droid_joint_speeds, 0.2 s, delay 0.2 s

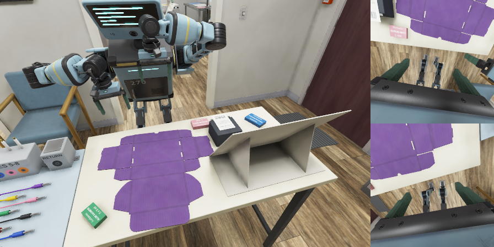R joints 134 39 -82 112 107 -94 75, 451 -132 145, 0 13 -99, 0 -99 -13, 110. L joints 155 23 -87 97 -57 101 -102, 426 70 270, 0 0 -100, 0 -100 0, 110. Torso joints 344. Base. Camera 1202 92 618, -77 10 -62, 15 99 -2

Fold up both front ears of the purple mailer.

[-0.12, -0.10, -0.09, -0.21, -0.19, 0.05, -0.15, 0.39, -0.31, 0.37, -0.15, 0.23, -0.34, -0.23, -0.24, 0.42, -0.004, 0.000, 0.000, 0.00]
